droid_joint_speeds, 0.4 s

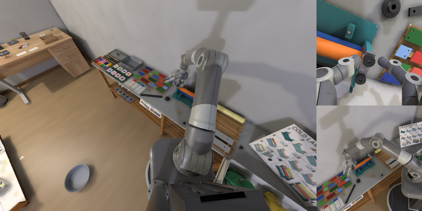R joints 20 56 16 73 -27 60 -86, 728 -107 129, 3 7 -100, 41 91 8, 33, tips 0 -29 176, 30 124 157, 0 27 178, -30 125 157. Torso joints 846. Base. Camera 9 151 897, 54 -5 -84, -8 -100 0

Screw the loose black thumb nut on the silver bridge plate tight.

[0.06, 0.01, 0.06, 0.01, 0.01, -0.01, -0.16, 0.78, 0.000, 0.000, 0.000, 0.000, 0.000, 0.000, 0.000, 0.000, 0.000, 0.000, 0.000, 0.000, 0.000, 0.000, 0.000, 0.000]
